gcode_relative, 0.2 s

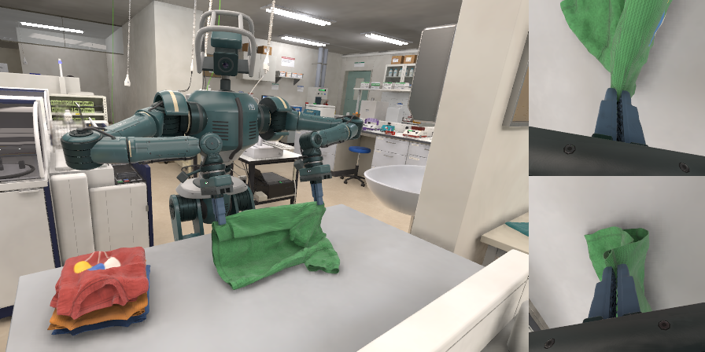R 379 -176 947, 33 3 -94, -94 -1 -33, 4. L 384 188 946, 35 0 -94, -94 0 -35, 3. Base. Camera 1055 -506 1292, -79 55 -27, 55 83 6

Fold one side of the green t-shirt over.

T1 G91 G1 X-15.2 Y-0.6 Z-15.0 A0.0 B0.0 C0.0 S6.4
T2 G91 G1 X-14.9 Y-1.2 Z-15.6 A0.0 B0.7 C0.1 S0.5
